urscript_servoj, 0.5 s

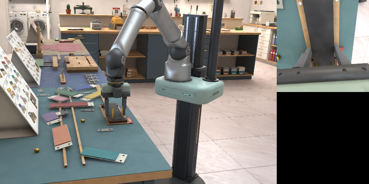R joints 1 44 7 90 -6 47 -43, 613 43 26, -1 0 -100, -78 62 1, 57. Torso joints 530. Camera 1545 837 471, -78 -57 -28, -60 80 4
servoj([0.0106, 0.7669, 0.1237, 1.5660, -0.1118, 0.8282, -0.7460])
rq_move(122)
set_torso([0.530])

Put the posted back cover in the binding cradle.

servoj([0.0101, 0.7722, 0.1226, 1.5667, -0.1130, 0.8217, -0.7454])
rq_move(88)
